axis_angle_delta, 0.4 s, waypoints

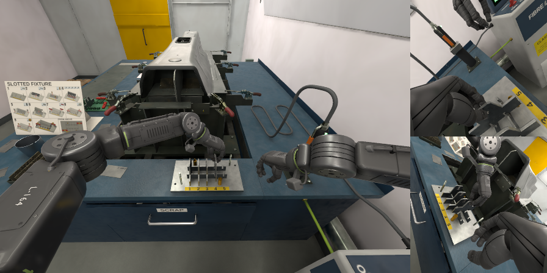R 422 -186 935, 0 1 -100, 86 50 1, 13, tips 13 26 104, 20 52 105, 5 52 105, -8 34 55, -18 33 50. L 552 -43 866, 1 -2 -100, -4 100 -3, 0, tips 12 -33 105, 20 -46 105, 6 -46 105, -8 -36 47, -18 -35 43. Base. Head 0 40. Camera 139 -1 1334, 76 0 -65, 0 -100 0

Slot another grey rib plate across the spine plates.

right position: 0.0 0.0 0.0; gripper: 1.4; thumb: 0.0 0.0 0.0; index: 0.0 0.0 0.0; middle: 0.0 0.0 0.0; ring: 0.0 0.0 0.0; little: 0.0 0.0 -0.1
left position: 0.0 -0.1 -1.0; rotation: 0.97 -0.26 -0.05 0.4; thumb: 0.1 -1.6 -0.6; index: -0.2 0.7 -0.3; middle: -0.2 1.0 -0.5; ring: 0.0 0.0 0.0; little: 0.0 0.0 0.0
base: 0.0 0.0 0.0
head: 0.1 0.0
